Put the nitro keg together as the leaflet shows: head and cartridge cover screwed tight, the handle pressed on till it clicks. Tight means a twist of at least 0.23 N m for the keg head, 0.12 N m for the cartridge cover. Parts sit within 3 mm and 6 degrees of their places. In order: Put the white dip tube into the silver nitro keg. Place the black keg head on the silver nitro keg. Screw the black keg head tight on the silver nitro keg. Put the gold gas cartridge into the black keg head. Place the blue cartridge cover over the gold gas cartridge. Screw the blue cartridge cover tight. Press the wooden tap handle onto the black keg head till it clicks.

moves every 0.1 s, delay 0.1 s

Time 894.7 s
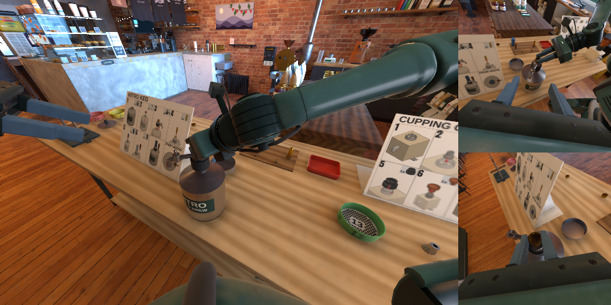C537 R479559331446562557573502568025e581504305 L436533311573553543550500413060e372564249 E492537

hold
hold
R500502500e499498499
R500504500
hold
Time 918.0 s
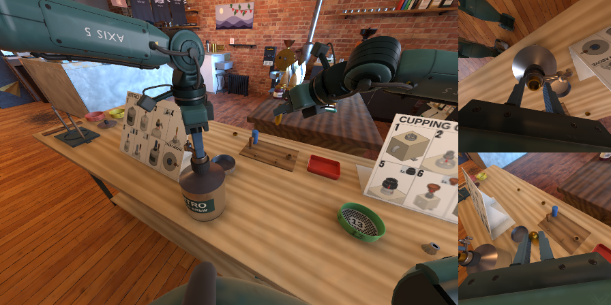C537 R534544357464563569588499547017e618518281 L479562331501600500461500592036e422494283 E492537

L500500500500488500500
hold
hold
hold
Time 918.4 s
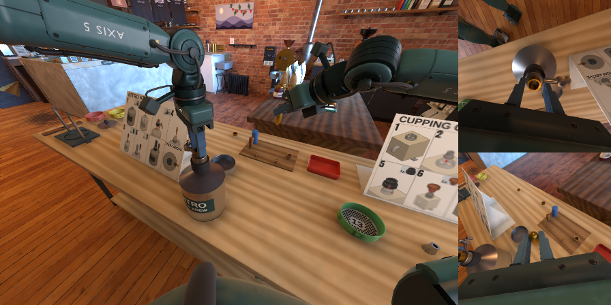C537 R534544357464563569588499547017e618518281 L478562331500600501447500585036e424492281 E492537

hold
L500501500499501500500
L500502500499500500480
hold
L500501499500500500500
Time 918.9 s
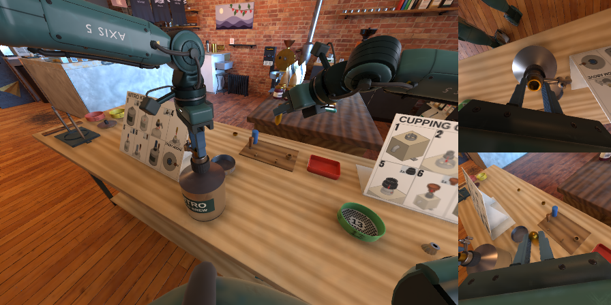C537 R534544357464563569588499547017e618518281 L479563331500600500447500585027e424492282 E492537

hold
L500501500500504500500
L500501500500522500500
L499501500500543500500
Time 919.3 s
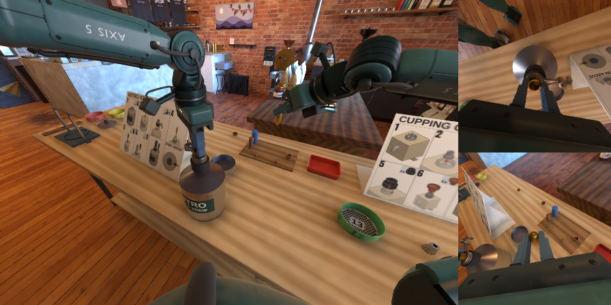C537 R534544357464563569588499547017e618518281 L479563331500600500451500587025e424492282 E492537

L499501500500554500500
L499501500501556499500
L500501501501556499500e493512507
L500501500500556500500
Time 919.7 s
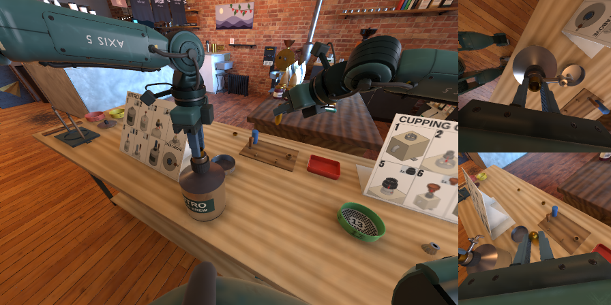C537 R534544357464563569588499547017e618518281 L479563331500600500525500597025e420498285 E492537

L500501500501556500500
L500501500501556500500
L500501500501556499500
L500501500500556499500
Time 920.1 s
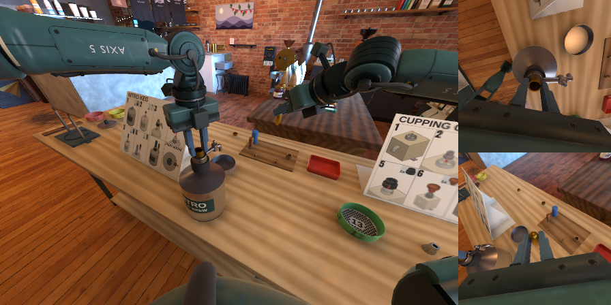C537 R534544357464563569588499547017e618518281 L479563331500600500587501549025e418503288 E492537

L500501500500555499500e496511505
L499501500500556499500
L499501500501556499500
L499502500501556499500
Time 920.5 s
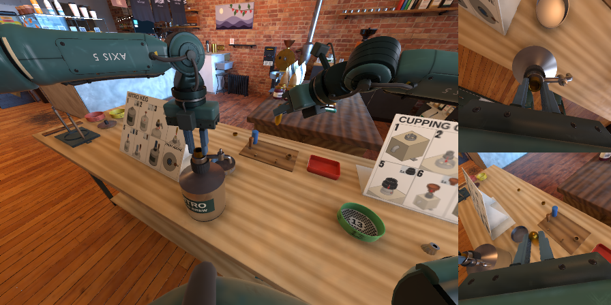C537 R534544357464563569588499547017e618518281 L479563331500600499596500471025e416508290 E492537

L499502500500555499500
L499502500500555499500e498510504
L499502500500556499500
L499502500500556500500
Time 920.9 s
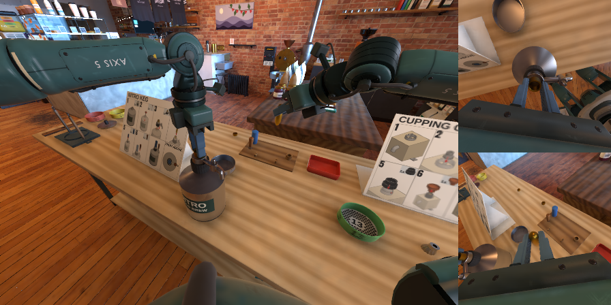C537 R534544357464563569588499547017e618518281 L479563331500600500546500411025e415513292 E492537

L499502500500556500500
L499502500500556500500
L499502500500556500500e499507502
L499502500500556499500
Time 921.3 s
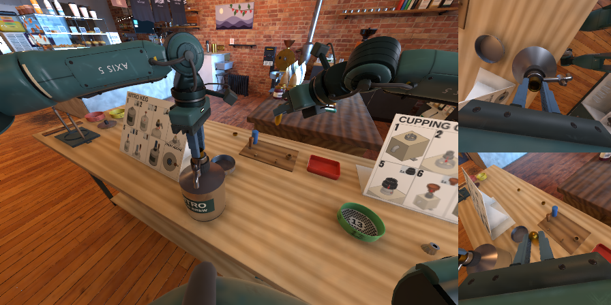C537 R534544357464563569588499547017e618518281 L479563331500600500468500405025e414517293 E492537

L499502500500555499500
L499502500500555499500
L499502500501556500500
L499502500501554500500e500506502
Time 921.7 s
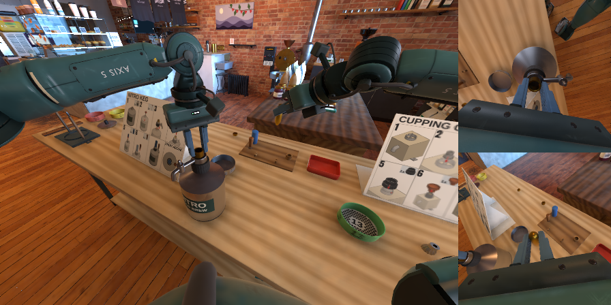C537 R534544357464563569588499547017e618518281 L479563331500600499410500457025e414520294 E492537

L499502500500540500500
L499502500500525500500
L499502500500512500500
L499502500500504500515
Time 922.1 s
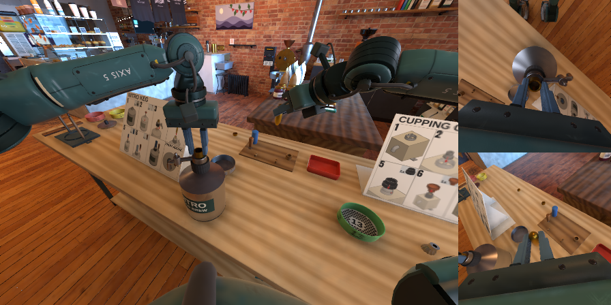C537 R534544357464563569588499547017e618518281 L479563331500600500400500507025e414522295 E492537

L499502500500500500511
hold
hold
L500500500500497500500
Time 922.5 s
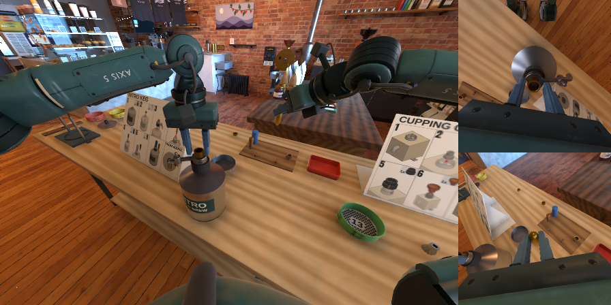C537 R534544357464563569588499547017e618518281 L479564331500600500400500508036e414523295 E492537

L500499500500483500500
L500498500500467500500
L500498500500454500500
L500499500499448500500
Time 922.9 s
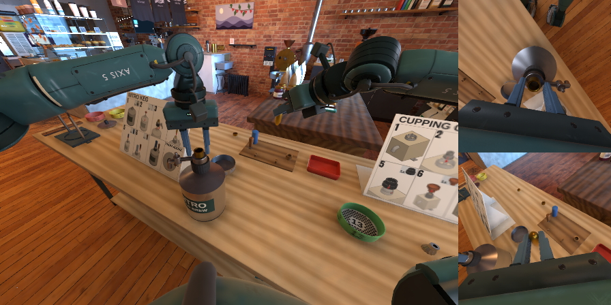C537 R534544357464563569588499547017e618518281 L479563331500600500403500477036e414522295 E492537

L500500500499444500500e500490497
L500500500500444501500
R500500500 L500500500500444501500
L501500500499444500500
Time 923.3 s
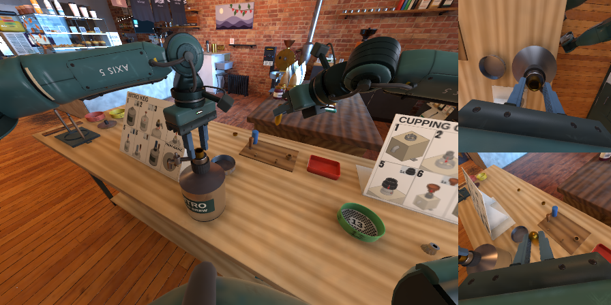C537 R534544357464563569588499547017e618518281 L478563331500600500448500415036e414518294 E492537

L500499501500444500500
L500499500500444501500
L500500499500444501500e501488495
L500500500500444500500
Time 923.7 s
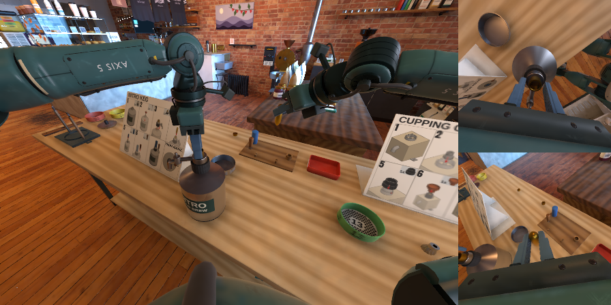C537 R534544357464563569588499547017e618518281 L479563331500600500525500403036e414515293 E492537

L500500500499444500500
L500500500499444500500
L501500500500444500500
L501500500500444501500
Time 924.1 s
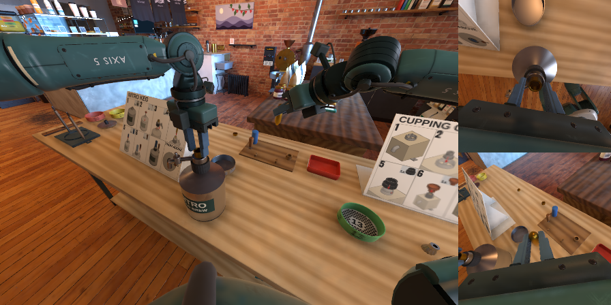C537 R534544357464563569588499547017e618518281 L478563331500600499587499451036e415511291 E492537

L500499500499444501500e504486494
L500499500499444500528
L500500500500444500500
L500500500500444501500
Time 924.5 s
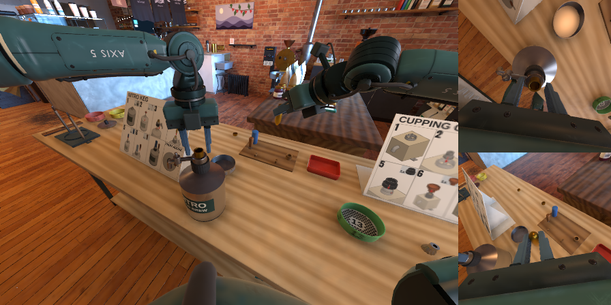C537 R534544357464563569588499547017e618518281 L479563331501600499596500529047e416506289 E492537

L500500500499444501500
L500499500499446500500
L500500500500460500500
L500500500500475500500
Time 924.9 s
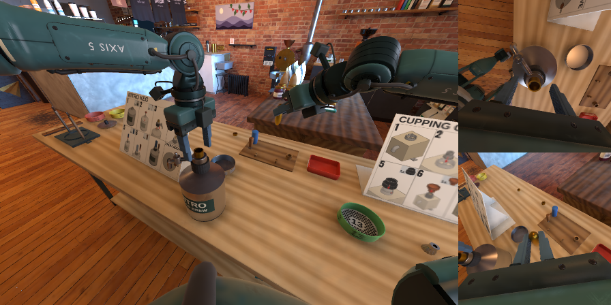C537 R534544357464563569588499547017e618518281 L478563331500600499548500587064e418501287 E492537

L500500500500488500500
L500499500500496500500
L500500500
hold
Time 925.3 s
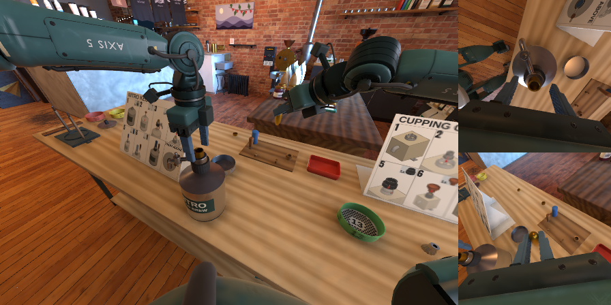C537 R534544357464563569588499547017e618518281 L479563331500600500534500594064e419499286 E492537

hold
L501508500
L501516499
L500520500e501503503
L499517500e501502502
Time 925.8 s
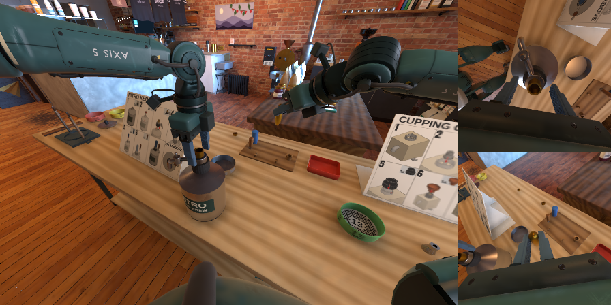C537 R534544357464563569588499547017e618518281 L479567331500600500535500594064e419501287 E492537

L500510500e501502501
L500504500e500502501
hold
L500500500500500500466
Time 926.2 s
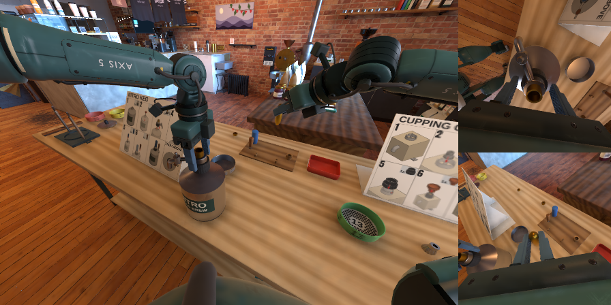C537 R534544357464563569588499547017e618518281 L479571331500600500535500594064e419501287 E492537

L500500500
hold
hold
hold
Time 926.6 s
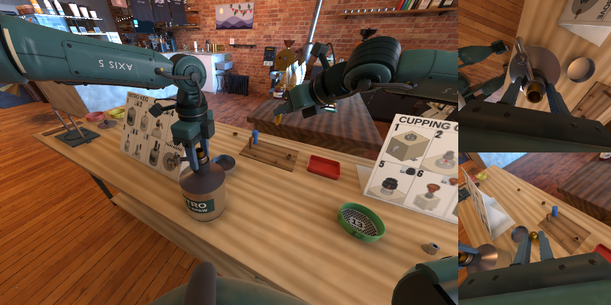C537 R534544357464563569588499547017e618518281 L479571331500600499535501594050e419501287 E492537

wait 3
L500500500501522500500
L500500500501543500500
L500500500501553500500
L500501500501554499500
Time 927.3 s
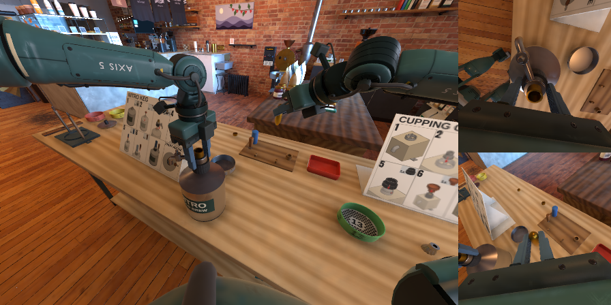C537 R534544357464563569588499547017e618518281 L479571331500600500561501579050e418503288 E492537

L500501500500554499500
L500501500500554499500
L500501500500554499500e496510503
L500502500500554499500
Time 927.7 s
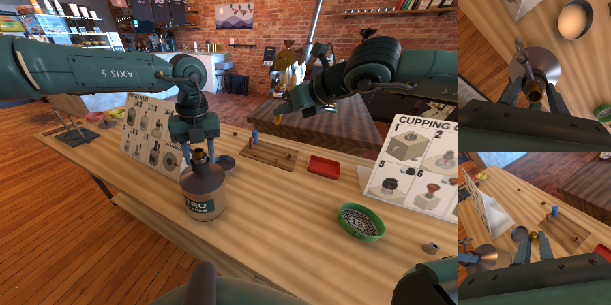C537 R534544357464563569588499547017e618518281 L479571331499600500599501514050e416509291 E492537

L500502500500554499500
L500502500500554499500
L500502500500554499500
L500503500500554499500e497509503
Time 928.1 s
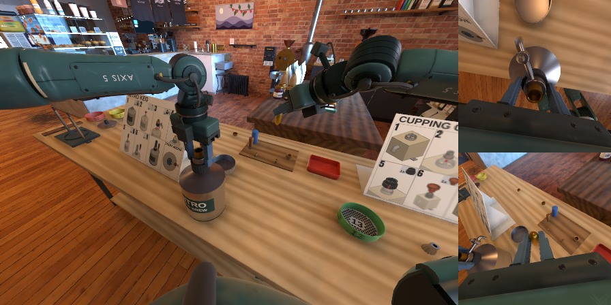C537 R534544357464563569588499547017e618518281 L479571331499600500580501441050e415513292 E492537

L500503500500554499500
L500503500500553500500
L500503500500554500500
L500504500500554500500
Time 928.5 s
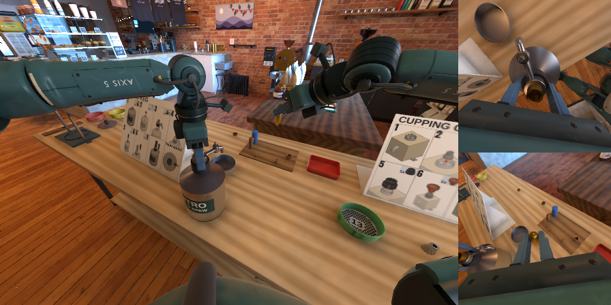C537 R534544357464563569588499547017e618518281 L479571331500600500516500401050e414517293 E492537

L500504500500554500500
L500504500500552500500e499507502
L500504500500540500500e499504501
L500504500499526500500
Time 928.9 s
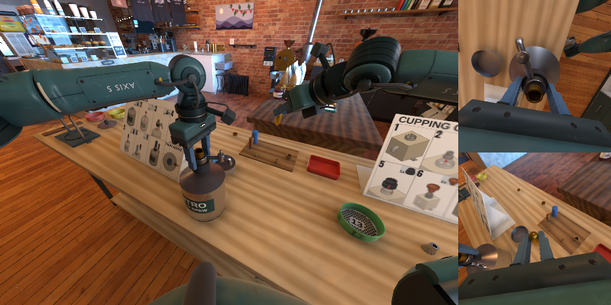C537 R534544357464563569588499547017e618518281 L479571331500600500443500418050e413521294 E492537

L500504500499518500500
L500504500500517500500
L500504500500515500500
L500504500500512500500
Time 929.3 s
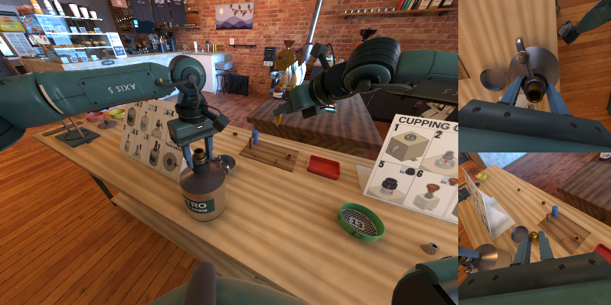C537 R534545357464563569588499547017e618518281 L479571331500600500420500440050e413522295 E492537

hold
L500504500500504500500
hold
hold
L500504500499505500500
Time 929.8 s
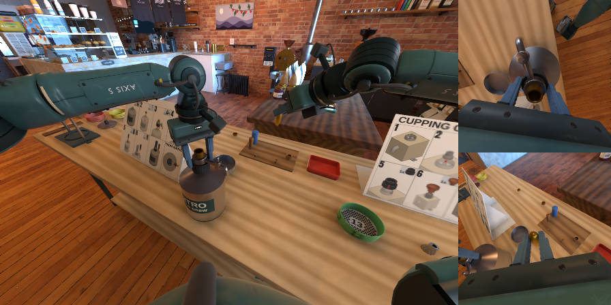C537 R534545357464563569588499547017e618518281 L479571331500600500415500447050e413522295 E492537

L500504500499506500500
L500504500500506500500
hold
L500504499
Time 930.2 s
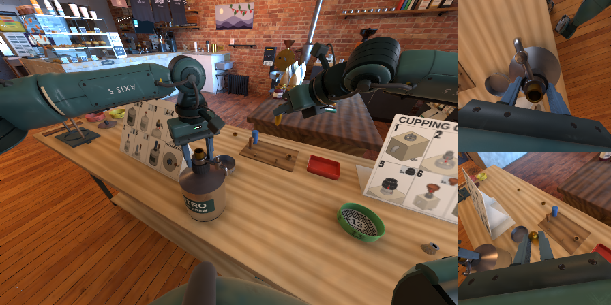C537 R534545357464563569588499547017e618518281 L479571331500600500413500451050e413523295 E492537

hold
hold
L500504499499501500514
hold
L500502500500501500500
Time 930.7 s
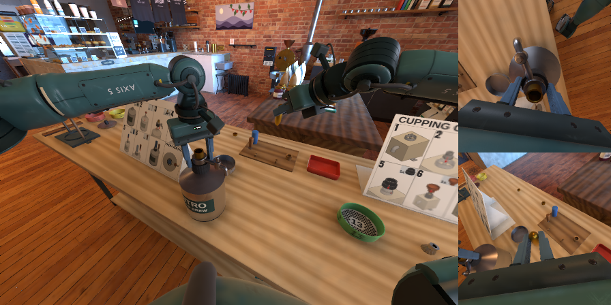C537 R534545357464563569588499547017e618518281 L479572331500600500413500451055e413523295 E492537

hold
L500495500
L500488500
L501478500
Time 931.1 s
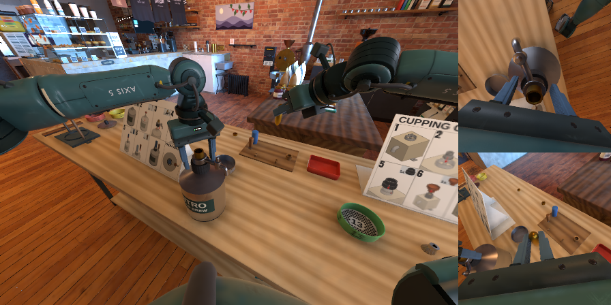C537 R534544357464563569588499547017e618518281 L479572331500600500412500452064e413523295 E492537

L501471499
L500470499
L499475500
L500483500500492500500
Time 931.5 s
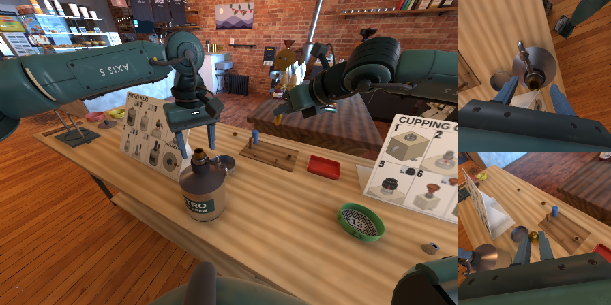C537 R534544357464563569588499547017e618518281 L479561331500600500412500452064e414518294 E492537

L501491500500476500500
L500497500500464500500e501490496
L500499500499460500500
L500498500499460500500
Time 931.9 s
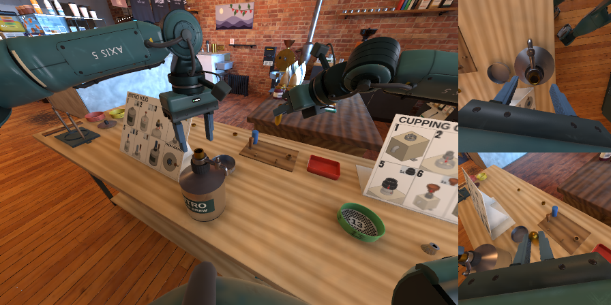C537 R534545357464563569588499547017e618518281 L479556331500600500430500429064e415514293 E492537

L501498500500460500500
R495499498 L500499500500465501500
R485499493500499501500e494491504 L500499500500474500500
R472498488500497500500 L497498499500483498500
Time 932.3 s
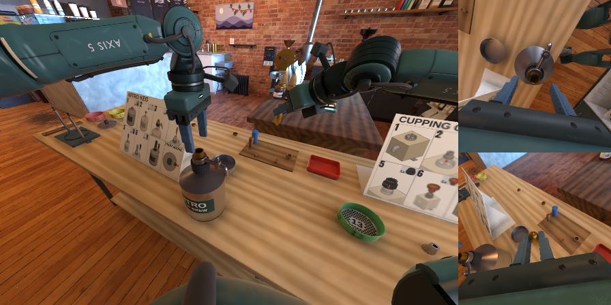C537 R534544357464563569588499547017e618518281 L479555331500600500478500402064e416511291 E492537

R461496483500496500500 L493497497501491496500
R454495480499496500500 L487496494502494492500
R452496479499496501500e473477517 L482493491503493488500
R452496479500495501500e470476515 L478492490503492485500
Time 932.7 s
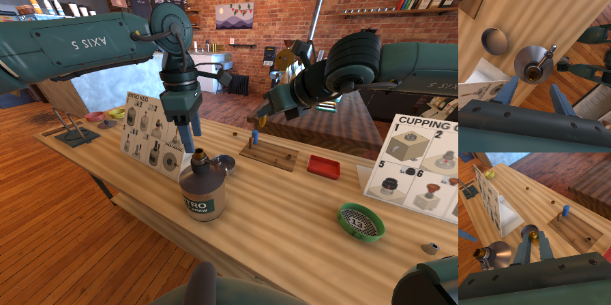C537 R520543350461563567586500551017e611511286 L476555330506600502495502400064e410511289 E492537

R452495478500495500500 L477492489503492484500
R452495478500495500500 L476492489503492484500
R452497479500495501500 L476491489503492484500
R452499479500495501500e461482513 L476491490503492484500
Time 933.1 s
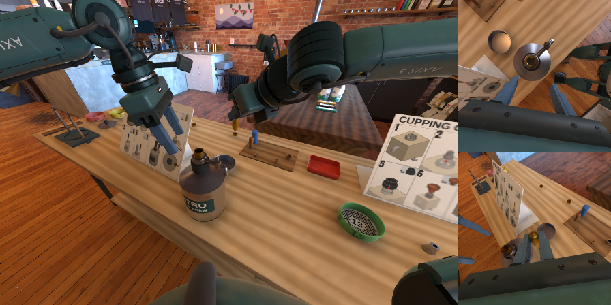C537 R500541341457563564583500556017e598501293 L467551325527596508508506401064e392516279 E492537

R453501479500496500500 L476491490503491484500
R461506482500497500500 L476490490503491484500
R475514488 L476490489503491484500
R488514494500498501500 L476490490503492485500
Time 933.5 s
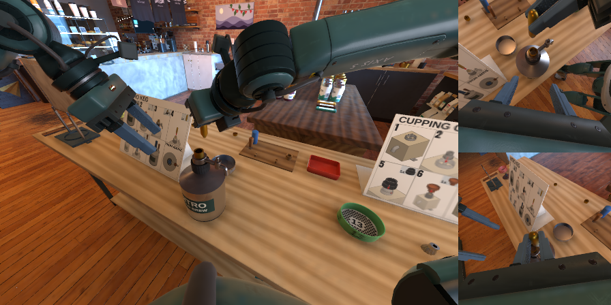C537 R482542333453563562580500560017e582495298 L457547321547587518523508403064e378524264 E492537

L476490490503492485500
L475490490504492484500
R500500500 L475490489504491484500
L475489490503491484500
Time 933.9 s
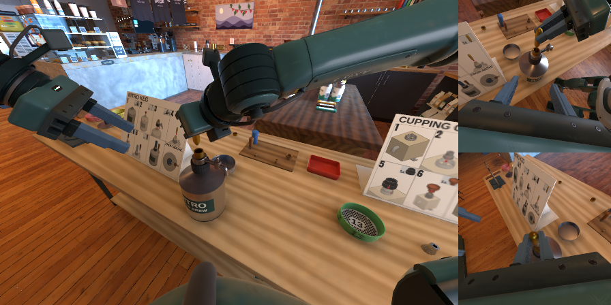C537 R478546331451563561579501562017e578496300 L447543316562573529536506407064e369532247 E492537

L476490490503492485500
L479491492503493487500
L485494494502495490500
L491496497501497494500
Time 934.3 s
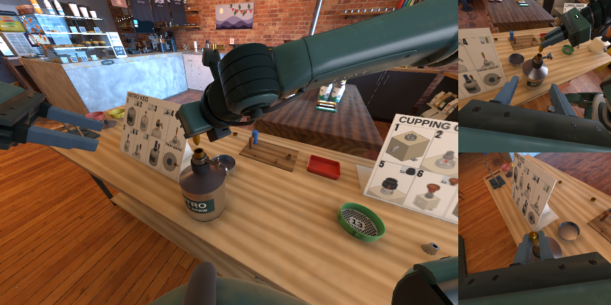C537 R478546331452563561579501562017e578496300 L437539312572557540548502412064e365538230 E492537

hold
hold
hold
L500500500
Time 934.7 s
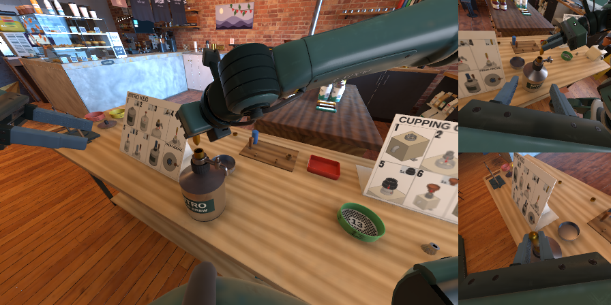C537 R478546331452563561579501562017e578496300 L435538311573553542550500413064e365539226 E492537

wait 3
R500505500
R500510499499500499500
R501514499e497502502
R501514500
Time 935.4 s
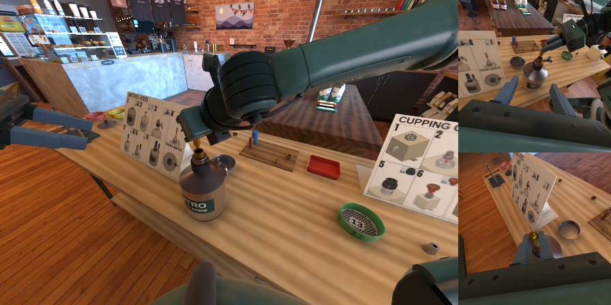C537 R478548331452564560579500562017e578497301 L435538311573553542550500413064e365539226 E492537

R500514500
R500514500
R500509500
hold
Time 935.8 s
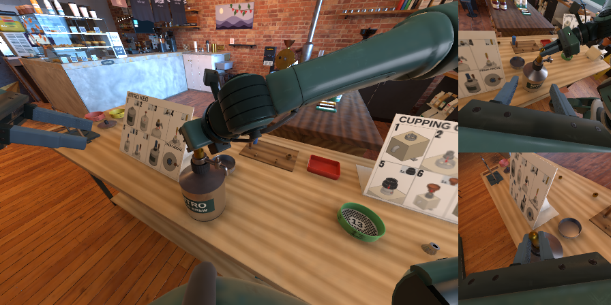C537 R479554331452564560579500562017e577498302 L435538311573553542550500413064e365539226 E492537

hold
R500501500500500500520
hold
hold
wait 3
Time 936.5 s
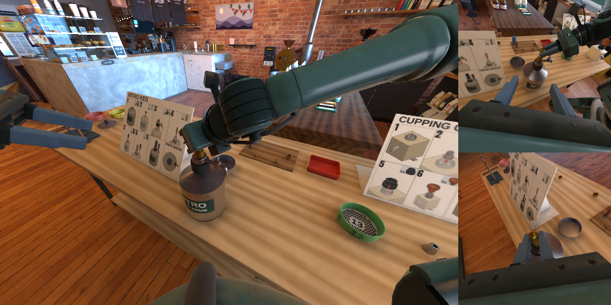C537 R479554331452563561579500562017e577499303 L435538311573553542550500413064e365539226 E492537

hold
R500499500
R503495496
R509488490
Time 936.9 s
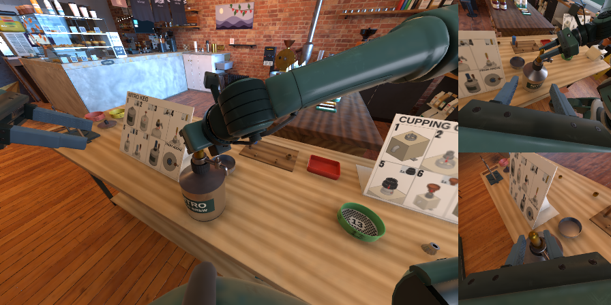C537 R479554331452564560579500562037e577499303 L435538311573553542550500413064e365539226 E492537

R516486492500502500519
R522491504500504500500e519497489
R526500522501507500500e519503494
R526510537501508500500e515511501
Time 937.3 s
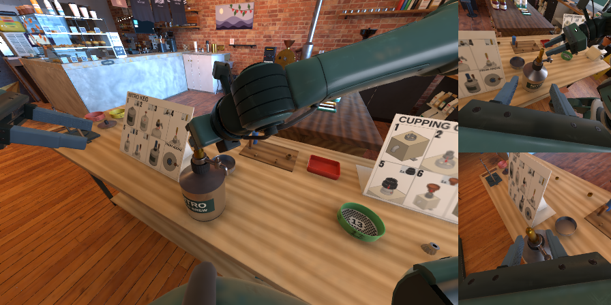C537 R484550330454563562580500560050e583497299 L435538311573553542550500413064e365539226 E492537

R525516545501509500500e511516506
R524518548501510500500e508517507
R524518548501510500500e505516508
R524518548501510500500e504516508
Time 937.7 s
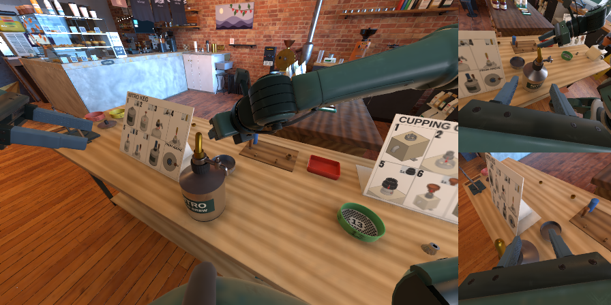C537 R495555346462562568587500549056e588503301 L435538311573553542550500413064e365539226 E492537

R525518548501510500500e502515508
R524518547501509500500e500515508
R524517547501509500500e498515509
R524518547501510500500e496515510
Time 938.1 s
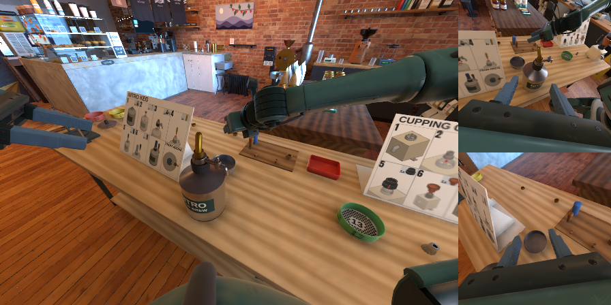C537 R504563367471562573593500537056e589509304 L435538311573553542550500413064e365539226 E492537

R524519547501510500500e493515511
R523521546501510500500e491516511
R524522545501510500500e489518512
R523523544501509500500e487518512
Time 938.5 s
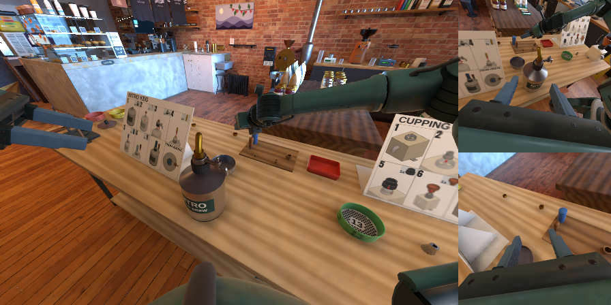C537 R514571386482561577597500523056e586516308 L435538311573553542550500413064e365539226 E492537

R523525544501509500500e484519513
R522526543501509500500
R521527542501510500500
R521528541502510500500
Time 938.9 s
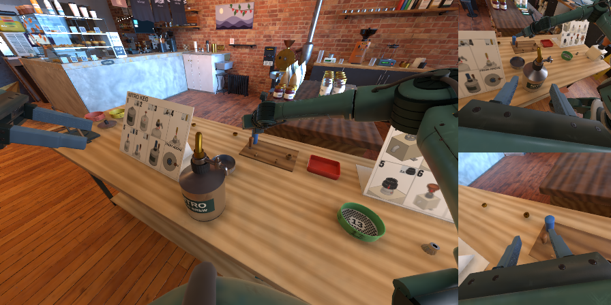C537 R523581405492560579599499510056e580524314 L435538311573553542550500413064e365539226 E492537

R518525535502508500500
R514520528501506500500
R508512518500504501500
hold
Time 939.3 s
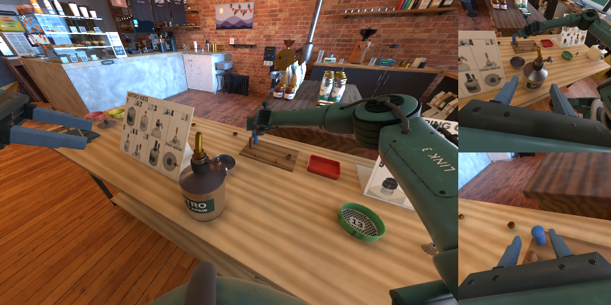C537 R531591420502559581600499498056e571535318 L435538311573553542550500413064e365539226 E492537

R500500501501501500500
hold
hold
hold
